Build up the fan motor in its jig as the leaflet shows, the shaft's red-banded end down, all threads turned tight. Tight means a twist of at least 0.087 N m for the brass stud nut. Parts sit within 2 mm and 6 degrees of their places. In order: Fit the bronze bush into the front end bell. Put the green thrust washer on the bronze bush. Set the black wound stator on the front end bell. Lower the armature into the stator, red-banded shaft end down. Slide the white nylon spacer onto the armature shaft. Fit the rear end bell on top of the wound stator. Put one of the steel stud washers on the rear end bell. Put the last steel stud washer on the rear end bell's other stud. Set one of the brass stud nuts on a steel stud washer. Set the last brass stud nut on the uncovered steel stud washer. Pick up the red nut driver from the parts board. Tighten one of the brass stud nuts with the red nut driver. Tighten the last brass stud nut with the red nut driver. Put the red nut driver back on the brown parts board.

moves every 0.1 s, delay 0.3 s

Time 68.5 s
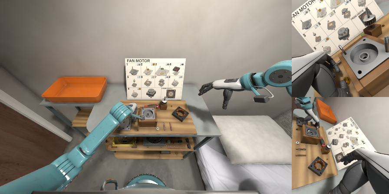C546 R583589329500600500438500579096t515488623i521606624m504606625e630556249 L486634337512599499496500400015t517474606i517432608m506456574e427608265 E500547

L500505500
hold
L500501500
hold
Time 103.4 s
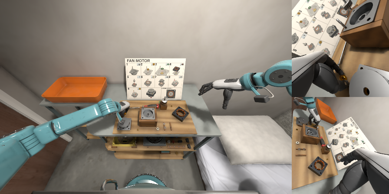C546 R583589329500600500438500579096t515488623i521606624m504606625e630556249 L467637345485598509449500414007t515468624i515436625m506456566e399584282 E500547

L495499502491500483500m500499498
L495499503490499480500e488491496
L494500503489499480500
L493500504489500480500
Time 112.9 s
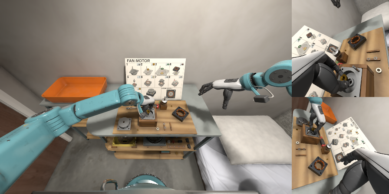C546 R583589329500600500438500579096t515488623i521606624m504606625e630556249 L505618334500600500427500431008t515469625i515438625m507455563e418577297 E500547

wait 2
L499501501
L499503502
L499504502
L500504501
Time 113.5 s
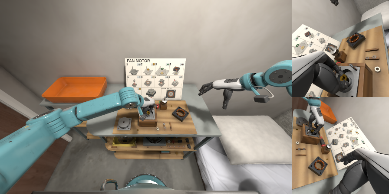C546 R583589329500600500438500579096t515488623i521606624m504606625e630556249 L506620334500600500427500431008t515469625i515438625m507455563e418579296 E500547

hold
hold
hold
hold
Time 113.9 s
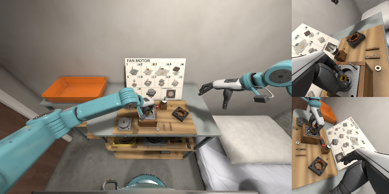C546 R583589329500600500438500579096t515488623i521606624m504606625e630556249 L505622335500600500427500431008t515469625i515438625m507455563e418579296 E500547

hold
L500501500
L500502500
L500503499
L500503500
L500503500
L500502500
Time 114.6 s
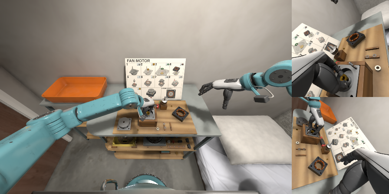C546 R583589329500600500438500579096t515488623i521606624m504606625e630556249 L505622335500600500427500431008t515469625i515438625m507455563e418580296 E500547

L500502500
L500501500
hold
hold
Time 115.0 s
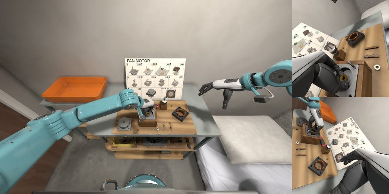C546 R583589329500600500438500579096t515488623i521606624m504606625e630556249 L505623335500600500427500431008t515469625i515438625m507455563e418580295 E500547

Lt500495499i501504499
Lt499500500i500501500
Lt500501500i500499500
Lt500502500i500498500
Lt501502500i500498500
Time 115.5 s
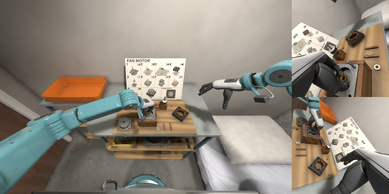C546 R583589329500600500438500579096t515488623i521606624m504606625e630556249 L505624335500600500427500431008t515470625i515438625m507455563e418580295 E500547

Li500498500
Lm500500502
Lt500501500m500501504
hold
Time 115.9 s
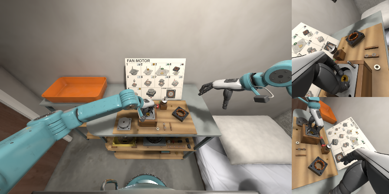C546 R583589329500600500438500579096t515488623i521606624m504606625e630556249 L505624335500600500427500431012t515472625i515435626m507455563e418580295 E500547

hold
L500499500
L500498500
L500495500
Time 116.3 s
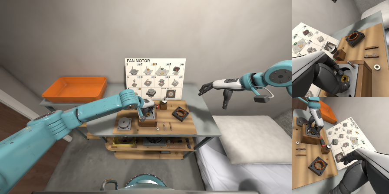C546 R583589329500600500438500579096t515488623i521606624m504606625e630556249 L505624335500600500427500431012t516472625i515435625m507456567e418580295 E500547

L500491500m500500502
L500484500
L500478500m499500502
L500474500m499500502
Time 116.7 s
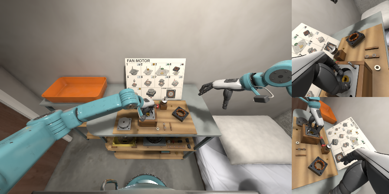C546 R583589329500600500438500579096t515488623i521606624m504606625e630556249 L505622335500600500427500431013t516473625i515434626m507456567e418580295 E500547

L500473500e499485509
L500479500m500500502
L500490500m500500502
Lm500500502
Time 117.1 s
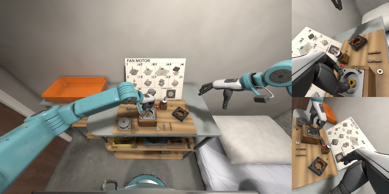C546 R583589329500600500438500579096t515488623i521606624m504606625e630556249 L505613335500600500427500431013t515473625i515434626m506456569e418577298 E500547

Lm500500502
L500500500m500500502
Lm500500502 B504500500
Lm500500502 B515500500
B525500500
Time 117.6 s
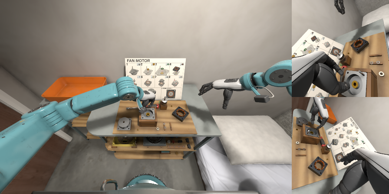C546 R583589329500600500438500579096t515488623i521606624m504606625e630556249 L505609334500600500427500431012t515473625i515434626m506457572e418573299 E500547

B527500500
B517500500
hold
hold
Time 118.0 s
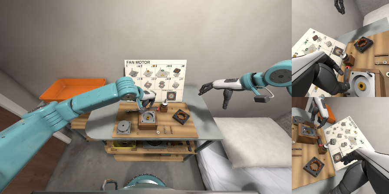C546 R583589329500600500438500579096t515488623i521606624m504606625e630556247 L505609334500600500427500431012t515473625i515434626m506457574e418573298 E500547

hold
hold
hold
hold
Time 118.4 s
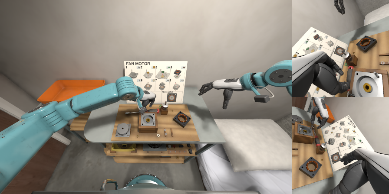C546 R583589329500600500438500579096t515488623i521606624m504606625e630556249 L505608335500600500427500431012t515473625i515434626m506457574e418573300 E500547

hold
hold
hold
Rm500497500
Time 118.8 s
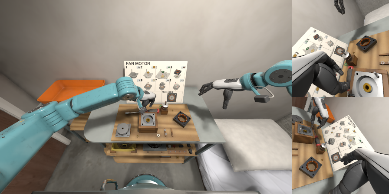C546 R583589329500600500438500579096t515488623i521606624m504606625e630556249 L505608335500600500427500431012t515473625i515434626m506457574e418573300 E500547

Ri498500500m500480498
Ri496500500m500453483
Ri495500500m502444459
Rm502460454
Ri498500500m502484467
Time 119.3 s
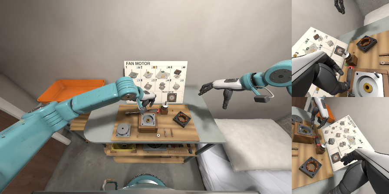C546 R583589329500600500438500579096t515488623i521606624m504600625e630556249 L505609335500600500427500431012t515473625i515434626m506457574e418573299 E500547

hold
hold
R494500503500499500500t500501500i499499500 L487496496
R486502508500497500500t500506501i499493501m500500499 L473492491500499500500
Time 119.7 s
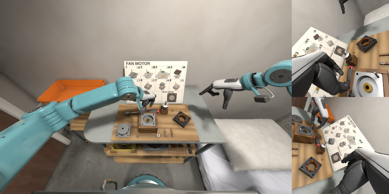C546 R583589329500600500438500579071t515488623i516604624m506544579e630556249 L505609334500600500427500431012t515473625i515434626m506457574e418573299 E500547

R474509514500494500500t500512501i500489501 L459489487500498500500
R466516518500491500500t500514500i500486498 L451487485500498500500
R461521521500488500500t500513496i500487492 L448486484500498500500
R459522522500486500500t500512489i500487485 L448486483499497500500
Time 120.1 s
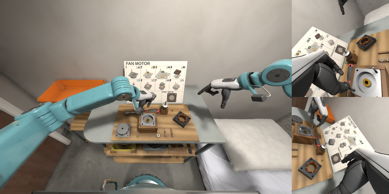C546 R580589330500600500437500577068t515490623i515602625m506543575e629558251 L500607333500600500428500431012t515473625i515434626m506457574e413573298 E500547

R458522523500485500500t500512483i501489485 L448485483499497500500
R458522523501484500500t500509487i501490491 L448485484
R458522523501483500500t501511492i502490497 L450486484499498501500e460474462
R458522522501483500500t501511497i501493499 L453487485499498501500e465472461
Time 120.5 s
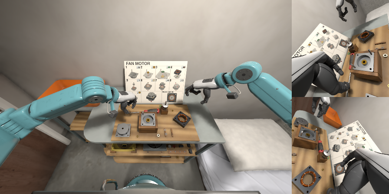C546 R565597339500600499425500566041t516508620i515583617m506543574e619568266 L479601327500600501430501428012t515473625i515434626m506457574e393569288 E500547

R458523522500483500500t501508499i501494500 L462489488500498500500
R460526522500484500500t500502500i500497500 L472492491
R465532520501485500500t500499500i500498500 L485496495
R471538516501486500500t500499500
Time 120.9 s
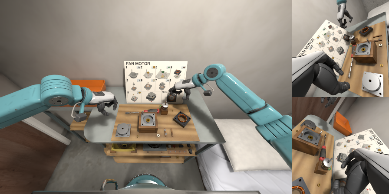C546 R548607350500600500411500546021t517521607i517571608m506543574e604574281 L457595321500600500432500426012t515473625i515434626m506457574e376558273 E500547

R480539511501489500500t500499500i500499500
R489537506501492500500t500503499i501496499m500500499
R496529503t500502500i500499500m500501500
R499520501500498500500t500503499i500498499m500501500 L500500500
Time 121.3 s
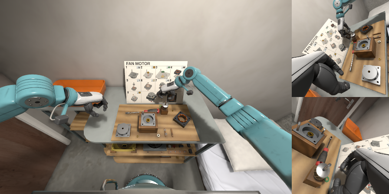C546 R533620358500600499403500524017t517523607i517568608m506543574e585576291 L450593319500600500433500426012t515473625i515434626m506457574e371554265 E500547

R500510500t500501500i499502500m500500501
R500504500
hold
hold
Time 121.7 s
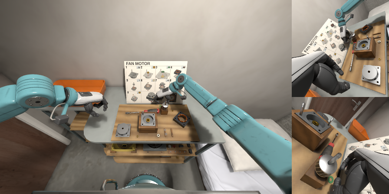C546 R530633360500600500401500516015t517525606i517566608m506544574e577578293 L450593319500600500433500426012t515473625i515434626m506457574e371554265 E500547

R501507499
R502515498
R501518498
R501515499
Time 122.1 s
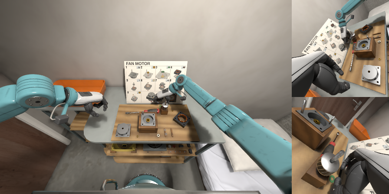C546 R529634360500600500401500516015t517526606i517568607m506544575e576578293 L450593319500600500433500426012t515473625i515434626m506457574e371554265 E500547

R500511500
R500508501
R500505501
R500502500
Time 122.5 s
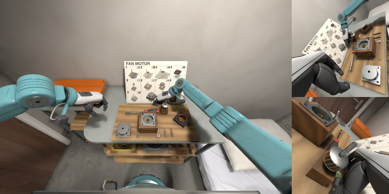C546 R530640359500600499401500516015t517526606i517568607m506544575e575580293 L450593319500600500433500426012t515473625i515434626m506457574e371554265 E500547

hold
hold
hold
hold
R500501500
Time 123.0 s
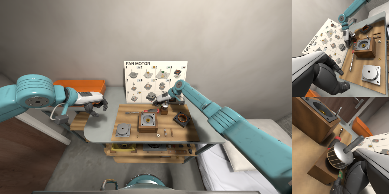C546 R530642360500600500401500516015t517526606i517568607m506544575e573580293 L450593319500600500433500426012t515473625i515434626m506457574e371554265 E500547

hold
R500501500
hold
hold
Rt501505500i501495500
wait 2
Ri500496500
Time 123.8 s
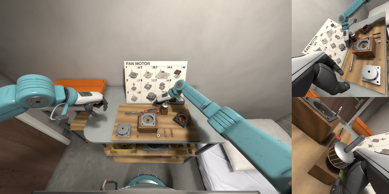C546 R530643360500600500401500516014t517526606i517567607m506544575e573580293 L450593319500600500433500426012t515473625i515434626m506457574e371554265 E500547

Rt500501500i500496500
R500501500t500502500i500496500
Rt500503500i500496500
Rt500504500i500496501
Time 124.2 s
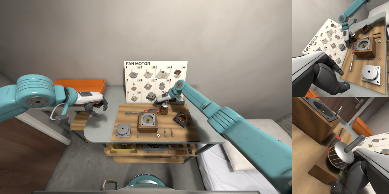C546 R530643360500600500401500516007t518531606i518562607m506544575e573580293 L450593319500600500433500426012t515473625i515434626m506457574e371554265 E500547

R500502500i500496501
Rt500503500i500496500
R501502500t500503500i501495500
Ri501495500
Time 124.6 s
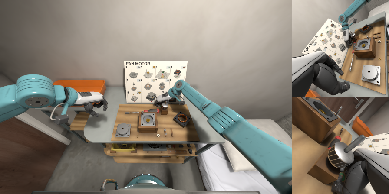C546 R530643360500600500401500516002t518534606i518558607m506543574e573580293 L450593319500600500433500426012t515473625i515434626m506457574e371554265 E500547

Rt500503500
Rt500503500
Rt500504500
R501501500t500504500
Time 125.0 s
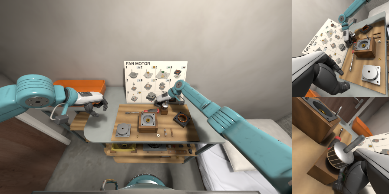C546 R530643360500600500401500516000t518537606i519553607m506543574e573580293 L450593319500600500433500426012t515473625i515434626m506457574e371554265 E500547

Rt500500499
Rt500502498i500496498m500500498
Rt500503498m500500497
Rt501504498m500500497
Rm500500497
Rm500500497
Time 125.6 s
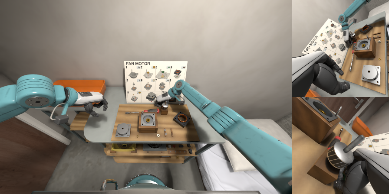C546 R530643360500600500401500516000t517539606i519551608m506543574e573580293 L450593319500600500433500426012t515473625i515434626m506457574e371554265 E500547

Rm500500497
Rt500502499i500499499
Rt500496500i499506500m500500502
Rt500489501i498514501m500500505
Rt500487501i498516501m500500505
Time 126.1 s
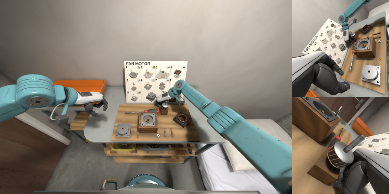C546 R530643360500600500401500516000t518540606i519551607m506544569e573580293 L450593319500600500433500426012t515473625i515434626m506457574e371554265 E500547

Rt500489501i498514501m500500502
R500501500t500491501i499510500m500500502
Rt500494500m500500501
hold
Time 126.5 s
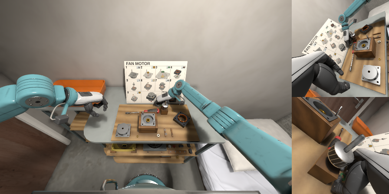C546 R530643360500600500401500516009t517530606i518564607m506543573e573580293 L450593319500600500433500426012t515473625i515434626m506457574e371554265 E500547

Rt500501499i500499500
Rt500505499i500496500m500500497
hold
Rt500504500i501497500m500500497
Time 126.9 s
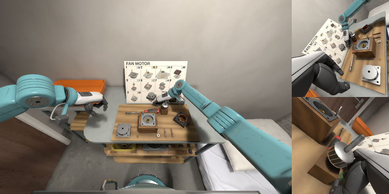C546 R530643360500600500401500516019t518524606i517571607m506543574e573580293 L450593319500600500433500426012t515473625i515434626m506457574e371554265 E500547

Rt500502500i500498500m500500497
R500500500m500500497
R500499502t500501500m500500497
R500498505i500499500m500500497
R500498507t500497501i500502501m500500506
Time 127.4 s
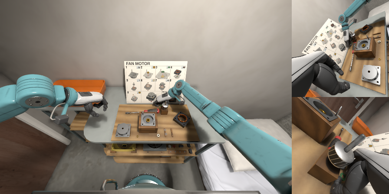C546 R530643360500600500401500516011t518529606i518567607m506544571e573580293 L450593319500600500433500426012t515473625i515434626m506457574e371554265 E500547

R499500506m500500506
Rm500500506
R500501501
R500500501501500500500t500499500
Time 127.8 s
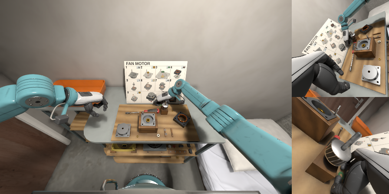C546 R530642361500600500401500516010t517530606i518566607m506543568e571578294 L450593319500600500433500426012t515473625i515434626m506457574e371554265 E500547

hold
hold
hold
R500501500
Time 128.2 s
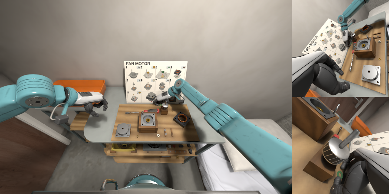C546 R530643362500600500401500516014t517527606i518568607m506543574e570578295 L450593319500600500433500426012t515473625i515434626m506457574e371554265 E500547

hold
R501501501
hold
R500501500i499500501
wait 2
Rt500505500i500495501
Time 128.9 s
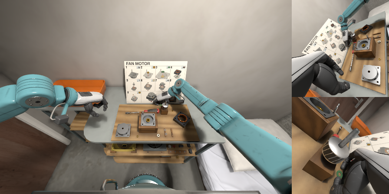C546 R530643362500600500401500516014t517526606i517567607m506543574e570577295 L450593319500600500433500426012t515473625i515434626m506457574e371554265 E500547

hold
R501502500
R501502500t500502500i501495500
Ri501495500
Rt500499500i500499500
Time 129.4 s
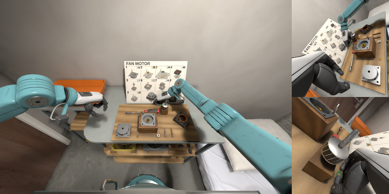C546 R530643362500600500401500516008t517530606i518563608m507543574e570578295 L450593319500600500433500426012t515473625i515434626m506457574e371554265 E500547

Rt500500499i500499499m500500499
Rt500502498i500498498m500500497
R501501500t501503499i501496499
Rm500500497
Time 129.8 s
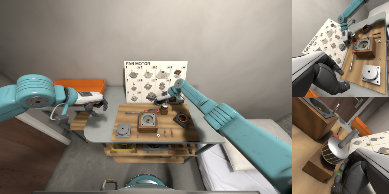C546 R530643363500600500401500516007t517530607i518561608m507543574e570577295 L450593319500600500433500426012t515473625i515434626m506457574e371554265 E500547

Rt500503499m500500497
Rm500500497
Rm500500497
R500499500
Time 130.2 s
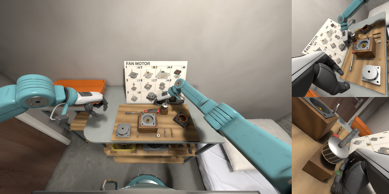C546 R530643363500600500401500516006t518531607i518561608m507543571e570577295 L450593319500600500433500426012t515473625i515434626m506457574e371554265 E500547

R500497499m500500497
R500495499
R500493500
R500493500m500501498
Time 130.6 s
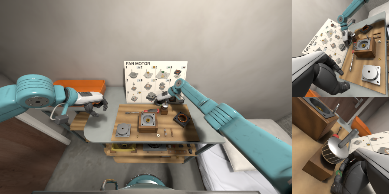C546 R530642362500600500401500516006t518531607i519561608m507543567e570577295 L450593319500600500433500426012t515473625i515434626m506457574e371554265 E500547

hold
R500499500
hold
hold
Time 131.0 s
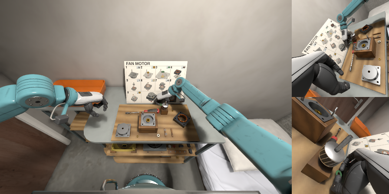C546 R530640362500600500401500516006t518531607i519561608m507544565e571578295 L450593319500600500433500426012t515473625i515434626m506457574e371554265 E500547

R500496500
R500492500
R500483500
R499474499
R498463497
